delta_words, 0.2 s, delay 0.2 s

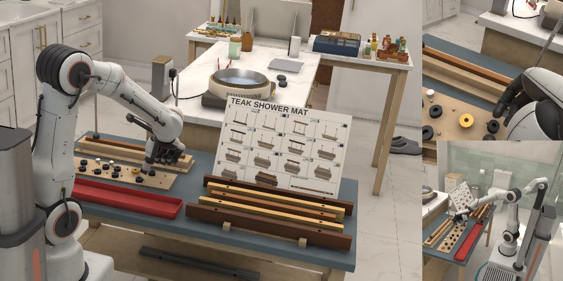R -149 811 1554, -32 94 9, 26 0 96, 17, tips 24 39 154, 24 94 157, 9 61 105, -14 57 94, -31 55 85. Base. Camera 856, 3 41 91, 100 -7 0

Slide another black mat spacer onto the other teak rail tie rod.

R right 1 down 3 away 3 tipaway 0 close 1t500501500i500500500m500500500r500500499l500500500 B500500500
